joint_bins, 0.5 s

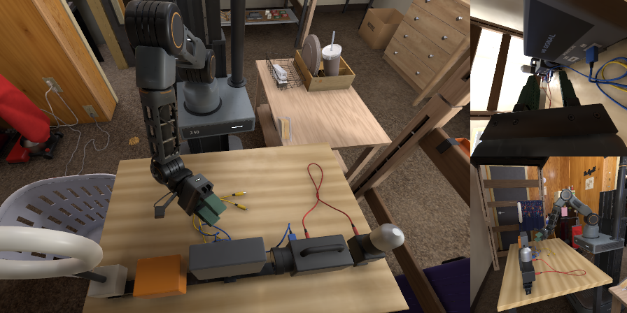R joints 19 40 119 -61 -72 -99, 569 -8 135, 78 61 -13, 20 -44 -88, 36. Torso joints 419. Base. Camera 785 2 667, -59 11 -80, 18 98 0

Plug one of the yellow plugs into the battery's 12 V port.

115 107 140 94 157 51 97 128 128 128 128
